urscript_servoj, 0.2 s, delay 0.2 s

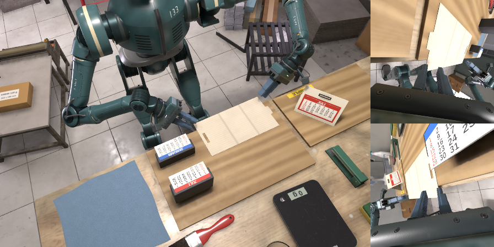R joints 28 34 -46 130 -135 62 -106, 399 3 45, 41 71 -57, 5 -64 -77, 22. L joints 73 90 -87 109 -48 58 -174, 384 315 45, 16 -71 -69, 5 -69 72, 22. Torso joints 293. Base. Camera 895 -174 908, -50 15 -85, 37 93 -5
servoj([0.4928, 0.5893, -0.8015, 2.2626, -2.3633, 1.0773, -1.8417]) # right
rq_move(203) # right
servoj([1.2671, 1.5675, -1.5227, 1.8941, -0.8393, 1.0040, -3.0300]) # left
rq_move(205) # left
set_torso([0.293])
set_base([0.000, 0.000, 0.0000])

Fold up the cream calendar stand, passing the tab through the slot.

servoj([0.4831, 0.5755, -0.8207, 2.2295, -2.3772, 1.0589, -1.8530]) # right
servoj([1.2326, 1.5791, -1.5469, 1.9226, -0.8561, 0.9009, -3.0022]) # left
set_base([0.000, 0.000, -0.0001])
